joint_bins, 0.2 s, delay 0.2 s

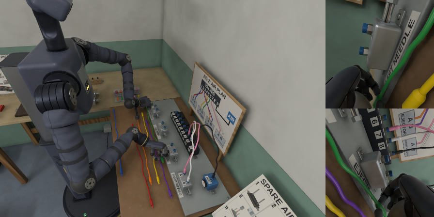R joints 3 27 -46 109 -39 -80 41, 455 -230 33, 22 -59 -78, 97 8 21, 1, tips 18 34 106, 19 56 108, 7 43 68, -10 41 60, -22 40 55. L joints 61 35 -124 104 3 -102 98, 439 282 12, 12 65 -75, -97 -7 -22, 1, tips 17 -34 106, 19 -57 107, 6 -43 70, -10 -41 63, -21 -40 57. Torso joints 786. Base. Camera 304 -762 843, 19 75 -63, 98 -21 4

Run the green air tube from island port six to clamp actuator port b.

125 134 138 138 148 134 133 0 128 128 128 128 128 128 128 129 127 128 128 127 128 128 127 136 142 132 145 128 141 134 0 127 134 132 127 123 132 128 128 126 127 128 126 128 128 127 129 128 128 128
